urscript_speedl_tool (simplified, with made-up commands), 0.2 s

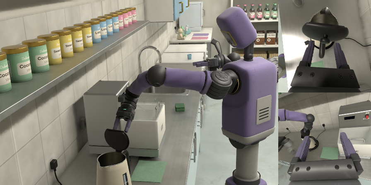R 256 390 1638, -100 7 -6, -5 16 99, 68. L -110 591 1376, -32 69 -65, -90 1 44, 44. Camera 1807, -2 30 95, 100 5 0

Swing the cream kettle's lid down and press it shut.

right: speedl(in_tool([0.000, -0.001, 0.002, 0.00, 0.00, 0.00]), a=5)
right: rq_move(0)
left: speedl(in_tool([0.002, 0.001, 0.068, -0.01, 0.04, 0.00]), a=5)
left: rq_move(90)
